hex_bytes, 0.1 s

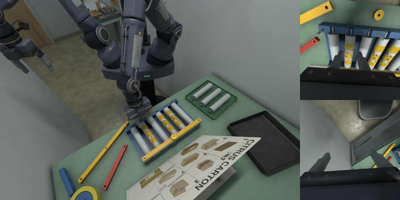R -523 325 473, 0 100 0, 100 0 -1, 110. L -83 562 319, 14 97 -21, 84 0 54, 39. Base. Camera 1454, -7 78 63, 100 9 0

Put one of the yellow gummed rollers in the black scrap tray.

800800800800800800000800800800800800800A60800800800
